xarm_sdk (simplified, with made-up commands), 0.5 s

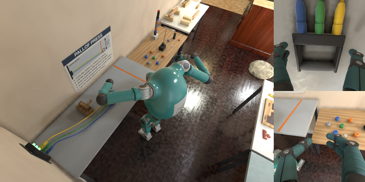R 223 -461 164, 74 36 -57, 43 -90 0, 36, tips 0 -27 145, 12 25 146, -12 26 146. L 363 340 37, -1 3 -100, 95 31 0, 126, tips 0 85 140, 12 -85 140, -12 -85 140. Base. Camera -427 800 1405, 40 -42 -81, -68 -73 4
right.set_servo_cartesian([222.6, -461.0, 163.7, -179.7, -55.1, 25.4])
right.set_gripper_position(240)
right.move_thumb(0.0, -27.0, 144.8)
right.move_index(11.5, 25.4, 146.2)
right.move_middle(-11.5, 26.0, 146.4)
left.set_servo_cartesian([362.5, 339.6, 36.7, 179.8, -1.9, 108.3])
left.set_gripper_position(850)
left.move_thumb(0.0, 84.9, 139.6)
left.move_index(11.5, -84.5, 140.0)
left.move_middle(-11.5, -85.1, 140.2)
base.move(0.0, 0.0, 0.0)

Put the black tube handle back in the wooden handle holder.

right.set_servo_cartesian([222.6, -461.1, 163.6, -179.7, -55.1, 25.3])
right.set_gripper_position(239)
right.move_thumb(0.0, -26.4, 144.7)
right.move_index(11.5, 25.5, 146.2)
right.move_middle(-11.5, 25.2, 146.3)
left.set_servo_cartesian([362.1, 338.7, 25.7, 179.7, -1.9, 108.2])
left.move_thumb(0.0, 77.6, 143.7)
left.move_index(11.5, -79.3, 143.5)
left.move_middle(-11.5, -77.2, 144.5)
base.move(-0.1, 0.1, 0.0)
